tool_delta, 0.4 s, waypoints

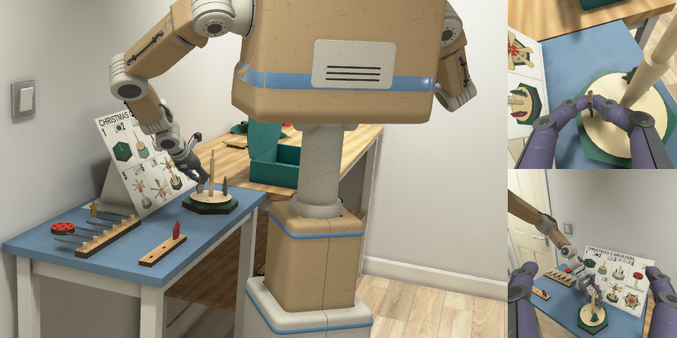R 174 215 2005, -98 7 -19, -18 2 98, 126, tips 0 -74 146, 0 74 147. L -119 594 1987, 37 70 61, 83 5 -56, 0, tips 0 6 145, 0 -8 146. Base. Camera 1467, 2 27 96, 100 -7 0

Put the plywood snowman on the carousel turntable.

R500500501500500500500 L492503491523498477500t500477486i500536475 B500500499
